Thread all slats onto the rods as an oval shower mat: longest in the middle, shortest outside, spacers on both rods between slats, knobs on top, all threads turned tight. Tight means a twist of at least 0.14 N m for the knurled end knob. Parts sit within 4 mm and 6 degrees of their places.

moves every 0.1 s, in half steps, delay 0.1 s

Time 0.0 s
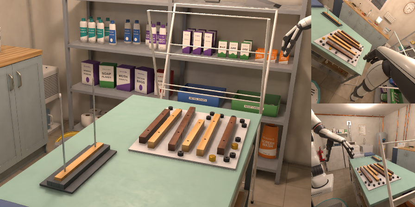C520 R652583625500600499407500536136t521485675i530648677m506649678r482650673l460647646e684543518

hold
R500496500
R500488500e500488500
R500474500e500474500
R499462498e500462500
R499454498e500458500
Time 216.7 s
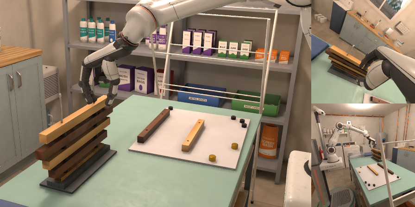C520 R458601531498600501411498545039t521537676i533597678m509597678r486557594l470556584e587510493

Rt500471503i495532502m498473469
Rt501458499i494541498m499467444
Rt501467497i493533495m501481444
Rt501478496i493518496m502495465
Rt500490498m501500486
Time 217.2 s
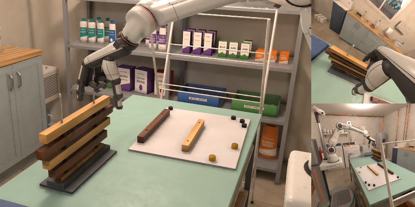C520 R458601531498600500411498545086t522494678i527642678m508561620r486557594l470556584e587510493

Rm500500495
Rm500500498
hold
R505498504t500507502i500497501
R517506519498504501500t499512501i499492501
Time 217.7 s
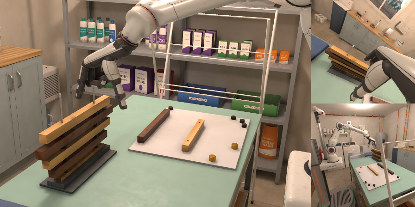C520 R458601531498600500411498545098t522485675i522647677m509562606r486557594l470556584e587510493

R530514540497508502500t499515501i499488501
R547524562498510504500t500511500i500491500
R558528576496512505500t500510500i500494499
R566532586496514505500t500511500i500493499
R564534587495516504500t500511500i500490500
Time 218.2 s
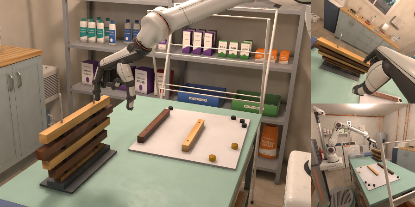C520 R469607545495600498415497552070t521505677i521631678m509562606r486557594l470556584e591508495

R563536585495516504500t500510500i500490500
R563534585496514505500t500509500i500489500
R564532584498514504500t500508496i500489498
R564532584498516504500t500508491i500489491
R563536585496516505500t501509483i501488481
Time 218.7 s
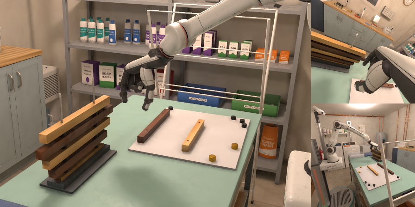C520 R485616569490599494423496564044t521521675i521612677m509562606r486557594l470556584e596508501

R560536585496514505500t501506488i502489482
R559536591497516502500t501504491i502490489
R556534590497516502500t501507493i501492497
R551534590498514504500t501511494i500497499
R550536592496514505500t499499500i500499499
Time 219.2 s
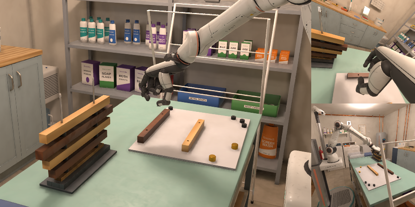C520 R501626593485598491433496575023t523534656i524595657m509562605r486557594l470556584e597511511

R546536596496516505500t500499501i501497499m500500498r500500498l500500499
R541534597498516504500t500498499i500498500m499500500r499500500l500499500
R536534596499516506500t501502498m500500501
R533534596499516506500t501505499r500500501l500500501
R528534597498516504500t501504499i500498499m501500500r500500499
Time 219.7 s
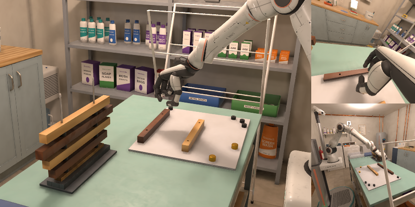C520 R512637619479597489445497583021t523535655i524593656m509562605r486557594l470555584e595519527

R527532598496516505500t500502500i500499500m500501500r501500500
R525534599498516507500i500499500m499500500r500500499
R527534601499516506500t500503499i500497499m500500498r500500498l501500498
R526532596499516506500t501500500i500499500m500500501r499500500l501500500
R524530595499516506500t501501500i500501500m500500501r500500501
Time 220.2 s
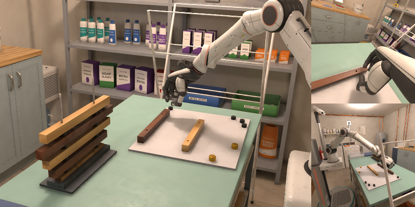C520 R519647647473596488457499590015t524540654i525591656m509562604r486557592l470556584e594535544

R523530596499516506500l500500501
R523530593499514506500t500501500
R519526574501512504500
R513516553501510504500
R504504525502506503500
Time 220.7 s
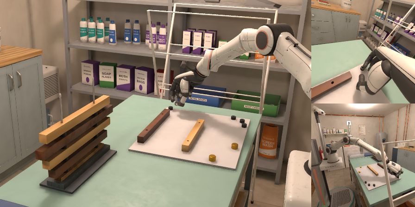C520 R525656671468594488468501595015t525540654i525593656m509562606r486557594l470555585e595556558

hold
hold
hold
hold
hold
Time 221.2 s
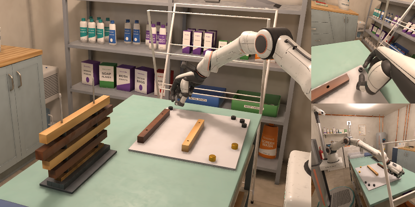C520 R526656673467594490470500595015t525540654i525593656m509562606r486557594l470555585e596559560

hold
R498496497
hold
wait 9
R489504511
R478512524
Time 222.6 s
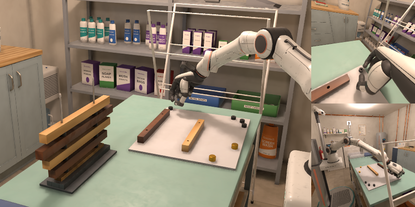C520 R525656673467594490470500595015t525540654i525593656m509562606r486557594l470555585e595559559

R480524520
R490530513
R496532505
R499528498
R500516497
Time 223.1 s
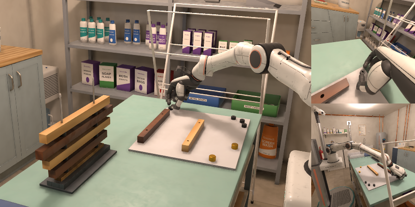C520 R521663678468594489469500595015t525540654i525593656m509562606r486557594l470555585e593573563

hold
hold
hold
Rt500505500i500496500
hold
Ri501496500
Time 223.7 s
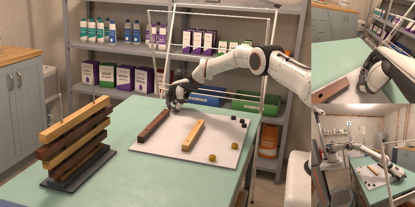C520 R521666678467594490470500595012t525543654i525591656m509562605r486557594l470555585e593574563

Rt500502500i501496500
Ri501496500
Rt500502500i500496500
Rt500499500i499500500
Rt500502499i500497499m500500498r500500498l500500498
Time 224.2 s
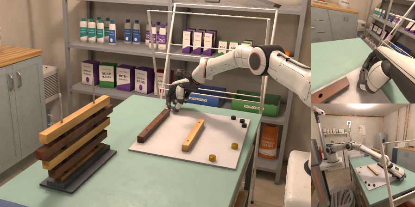C520 R521666678467594490470500595006t525546655i525586657m509562605r486557594l470555585e593574563

Rt500505497i501495497m500499495r500500496l501500496
Rt500506497i501494497r500500496l501501496
Rt501507498i501493498m500500495r500500496l501501496
Rm500500495r500500496l501501496
Ri501494498m500500496r500501496
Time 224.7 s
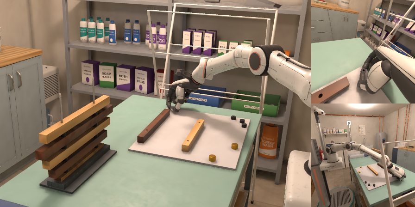C520 R521666678467594490470500595004t524547653i525585656m509561599r486557588l470557579e593574563

Rt501507498i501493497m500500496r500501496l500501497
Rm500500496r500501496l500501497
R500484497m500500496r499501496l500501497
R500462497m500501496r499501497l500501497
R497438492500498500500
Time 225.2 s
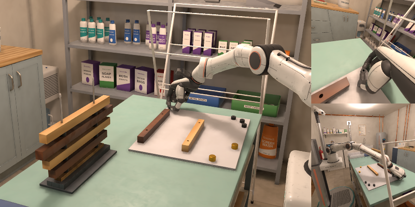C520 R521664678467594490470500595004t524547654i525585656m509561592r486558582l470558574e593574563

R491426482500496500500m500502498r500502498l500501498
R479428463500492500500
R464436440500486500500
R455446424499482498500r499502499
R451450419499482498500
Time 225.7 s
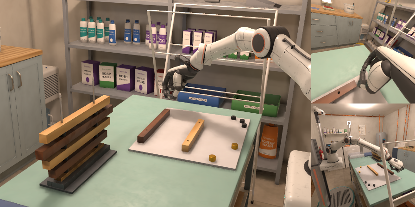C520 R515647668467594488463499593005t524547654i525585656m509563589r486560580l469559572e592558558

R448450419499482498500
R449452420499480498500
R451452419497480500500
R452454421498482501500
R452454421498482501500
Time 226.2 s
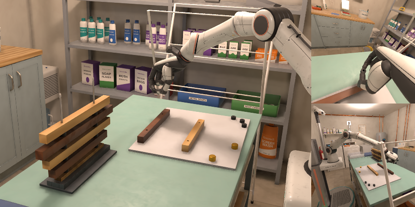C520 R501634647471594483448499585005t524547654i525585656m509563589r485561579l469559572e589542547

R450452418497480500500
R448452419497480500500
R450454422497480500500
R449452420498480501500
R451452419498482501500
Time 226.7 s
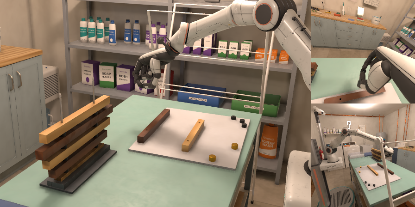C520 R487621625474594478434499575005t524547654i525585656m509563589r485561579l469559572e586533538

R451452419497482500500
R449452420499482498500
R449452420500482500500
R450452418498480501500
R452452421498480501500
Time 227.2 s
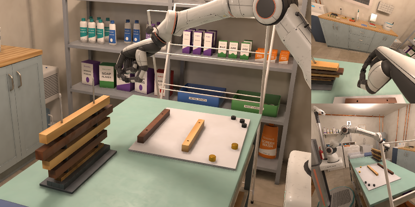C520 R473609603479594474422499562005t524547654i525585656m509563589r485561579l469559572e584527529

R452452424498482501500
R449452420497482500500
R449452420500482500500
R452454421500482500500
R455456424498482501500
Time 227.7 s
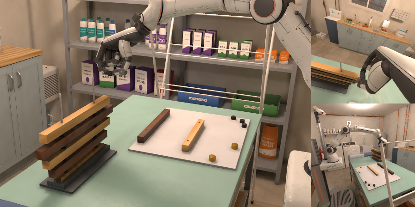C520 R459596582484594471412500548005t524547654i525585656m509563589r485561579l469559572e579525522

R461460436498484501500
R470470450498488501500
R483482471498494501500
hold
hold
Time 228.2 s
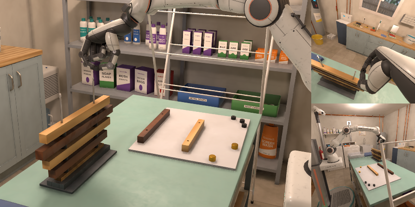C520 R450589568487594469408500538005t524547654i525585656m509563589r485561579l469559572e575527519

R503498500
hold
hold
R504498499
hold
R504498499
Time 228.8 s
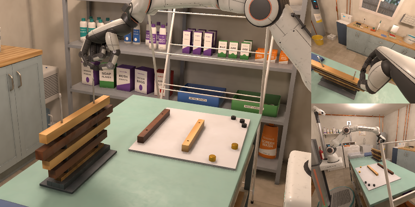C520 R450589568487594469408500538005t524547654i525585656m509563589r485561579l469559572e575527519

Rt502506498
hold
hold
hold
hold
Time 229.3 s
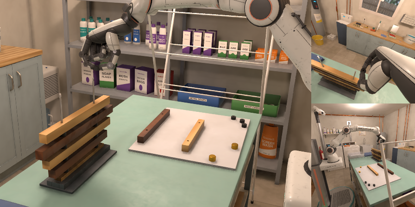C520 R451589568487594469408500538005t525547654i525585656m509563589r485561579l469559572e575527519

hold
R494504482
R487512467
R488516464
R493518475
R496518488500500500500
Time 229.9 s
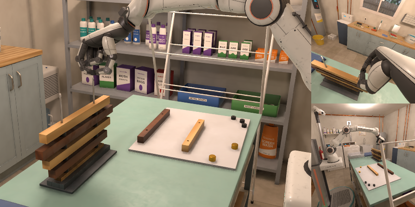C520 R448592563487594469408500538005t525547654i525585656m509563589r485561579l469559572e574526517

R499516496
R502508499
hold
R503498498
hold
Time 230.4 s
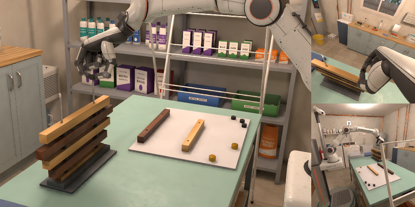C520 R448595562487594469408500538005t525547654i525585656m509563589r485561579l469559572e574526516

R502500499
R503512500
R503530500
R502552499
R502564499
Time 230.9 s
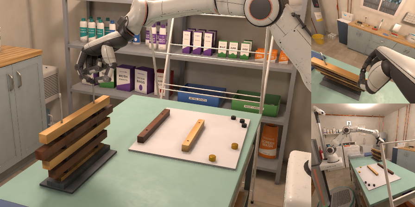C520 R448600562487594468408500538005t525547654i525585656m509563589r485561579l469559572e574526516

R502568499
R503558500
R503546500
R503530500
R502514499
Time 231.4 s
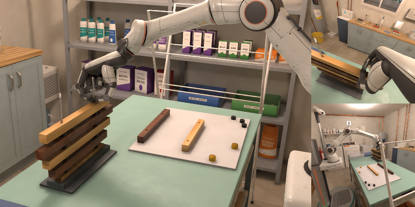C520 R448616562487594468407500538005t525547654i525585656m509563589r485561579l469559572e571529518

hold
hold
Rt501503499i501496498
Rt500500501i500499500
Rt500499500i500501500
Rt500498500i500502500
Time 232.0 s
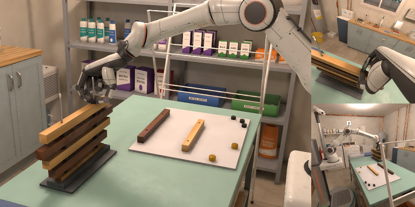C520 R448617562487594468408500538006t525546654i525585656m509563589r485561579l469559572e571530518

Rt500498500i500503500
R504498502t500497500i500503500
R509482516t499492501i499507500m500499506r500498505l501498505
R517466532t499491501m500498510l500498505
R539460548500506500500t499496501m500498510r500497509l501497508
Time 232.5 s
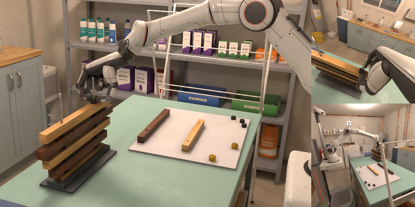C520 R448615564487594469408500538015t524540654i525592656m509562593r486560582l469558575e571530518

R564468557500516500500m500500508r500499506l500499505
R586480553498526501500t500502500i500501500m500501506r500500505l500501504
R600494542500532500500r500500503l501500502
R605500535500536497500r500500503l501500502
R605500535500538497500m500500501
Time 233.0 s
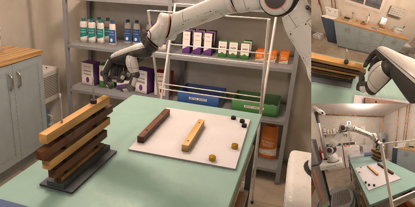C520 R469610578479594472418499558018t524539654i524595656m509562605r486558591l469557582e584519517

R605500535500536497500r500499502l501499502
R605500535500536497500
R605498535500536497500r500499501
R608500536500536497500
R604500534500536497500
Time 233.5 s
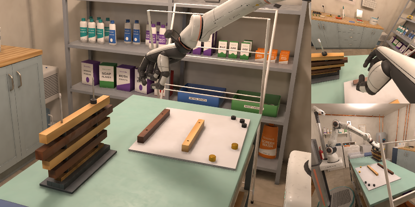C520 R497609588470593481444499583018t524539654i524595656m509562605r486557593l470555584e601508508

R605500535500536497500
R606500537500536497500
R606500537499538496500
R604504537499538496500
R602508535500536497500
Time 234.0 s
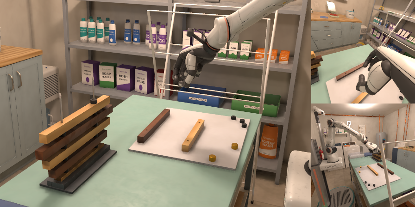C520 R526609599465593492476500597018t524539654i524595656m509562605r486557594l470555584e613503499

R597514534500536497500
R591520531499536496500
R582524528502532496500
R576530527502532496500
R572534525500532497500
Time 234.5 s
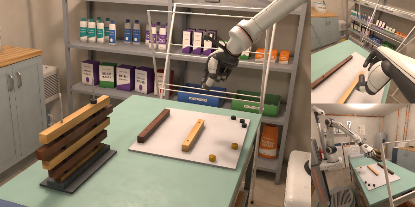C520 R550615608464593503509500600018t524539654i524595656m509562605r486557594l470555584e618502496

R569540525500532497500
R567546525500532497500
R568554523500534497500
R569564525500536497500
R569570525502538499500
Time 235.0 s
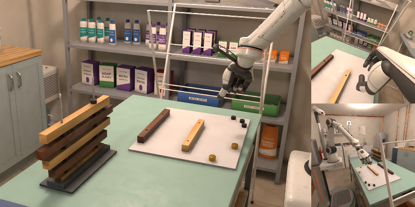C520 R570628615468594513538501592018t524539654i524595656m509562605r486557594l470555584e616503501

R569576525502538499500
R572578525502538499500
R568576526500538497500
R565574523500538497500
R552558518503530498500
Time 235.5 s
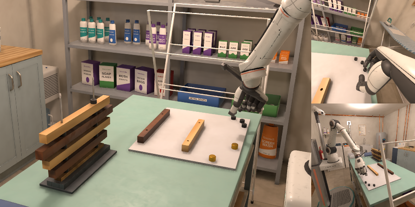C520 R589649622474594522568501574018t524539654i524595656m509562605r486557594l470555584e611509517

R537540512503520498500
R519520505502512499500
hold
hold
hold
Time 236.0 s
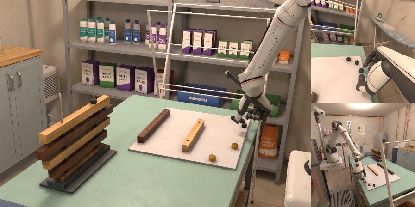C520 R596656625477594526577500564018t524539654i524595656m509562605r486557594l470555584e609514526

hold
hold
R499498498
hold
R499500498
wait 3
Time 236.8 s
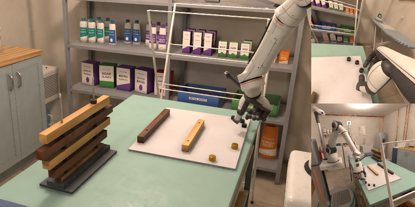C520 R596656625478594527577500564018t524539654i524595656m509562605r486557594l470555584e609514526

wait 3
R510504513t500501500i500499500
R518514527t500504499i500496499m500500498r500500498l500500498
R517526522t500501500i500499500m499500500r500501500l501500500
R510530513t500503499i500497499m500500498r500501498l500500499
R504532505t500499501i500501501m500500501r500500501l500500501
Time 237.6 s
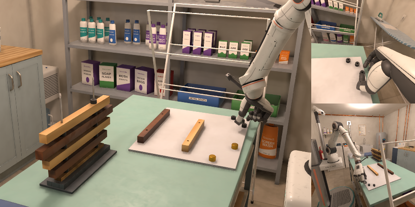C520 R599661629478594526577500564014t524541654i525593656m509562604r486557593l470555584e609517530

R500528500l500500501
R500516497m500500502
hold
hold
Rt500503500i500497500
Rt500505500i500495500
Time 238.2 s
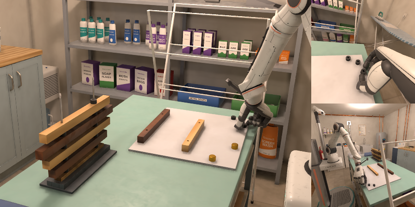C520 R599665630478594527577500564015t524541654i525593656m509562605r486557593l470555584e608520535

hold
Ri500495500
Rt500501500i501495500
Rt500501500
Rt500499499i500499499
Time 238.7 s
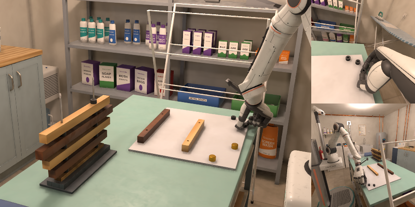C520 R599666630478594527577500564007t525546654i525586656m509562605r486557593l470555584e608520535

Rt500502498i500498498m500500496r500500497l501501497
Rt501505497i501495497m500499495r500500496l501501496
Rm500500495r500500496
Rt500504500i500496500m500500495r500500496l501501496
Rt500502501i500498500m500500496r500500496
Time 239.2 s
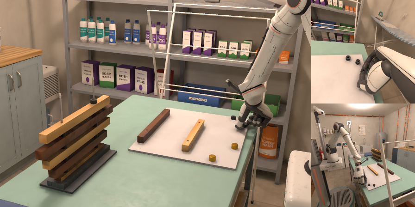C520 R599666630478594526577500564005t525546653i526585655m509561600r486557589l470556581e608520535

Rm500500496r500501496l500501497
Rm500500496r500501496l500501497
Rm500501497l500501497
R500496497m500501498r499502498
R499474498
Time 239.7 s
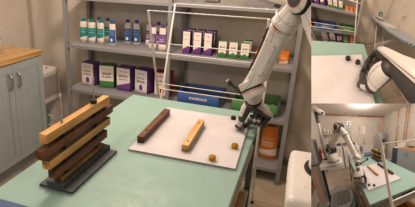C520 R599666630478594526577500564006t525546654i525585656m509562593r486558583l470558575e608520535

R498450497500498500500
R487432490500494500500t500504499i500496499r500501499
R473428481500490500500
R448440464499482498500t500504498m500501498r500501498l500500499
R426456453499474498500t500505498i501495498m500501497l500501499
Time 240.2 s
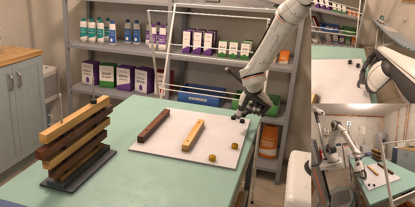C520 R595651627477594526573500568006t525546654i525585657m509563593r486560582l469558575e610513525

R416466446500470500500t500506498i501494497r500501498l500501498
R417468445498468501500i501493497
R416466446498468501500t501507498m500500499
R416466446498468501500r500501499
R415468444498468501500t501507497
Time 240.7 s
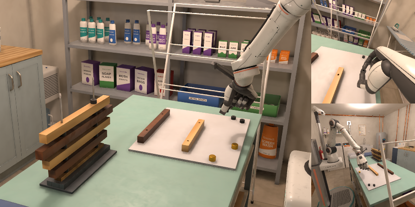C520 R572641612472594518551499586006t525547654i525585656m509564590r486561580l469559572e610507511

R416468446500468503500
R416468446498468504500
R417468445497468502500
R415466444498468501500
R416466446498468501500
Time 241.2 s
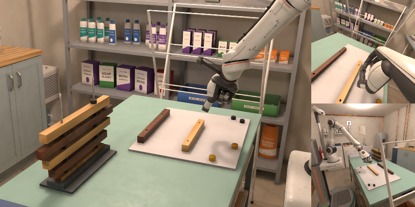C520 R548633597468594509525499597006t525547654i525585656m509564589r486561580l469559572e612503500

R414466447498468501500
R414468447498468501500
R414468447497468502500
R416468446497468502500
R416466446500468503500
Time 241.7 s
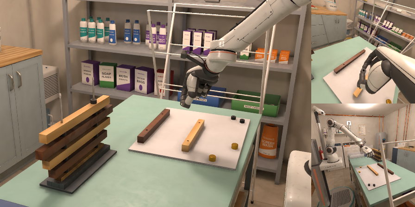C520 R525624582467594499496500600006t525547654i525585656m509564589r486561580l469559572e612502494

R416466446500468503500
R413466446498468501500
R414468447498468501500
R413468446498468501500
R415468444500468503500
